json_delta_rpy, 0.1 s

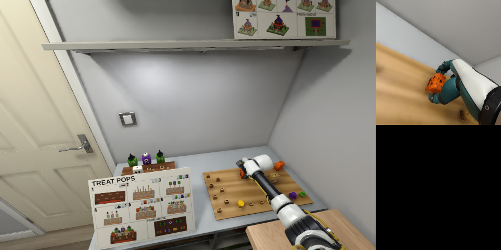R 449 -578 50, 0 0 -100, 90 -43 0, 63, tips 15 8 124, 24 86 126, 6 86 125, -10 40 66, -21 39 60. Base. Head -23 33. Camera 73 -42 759, 77 -33 -55, -40 -92 0

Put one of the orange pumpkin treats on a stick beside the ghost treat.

{"arm": {"grip": 0.63, "thumb": {"thumb_x": 0.0, "thumb_y": 2.8, "thumb_z": 0.0}, "index": {"index_x": 0.0, "index_y": -2.8, "index_z": 0.1}, "middle": {"middle_x": 0.0, "middle_y": -3.4, "middle_z": 0.1}}}
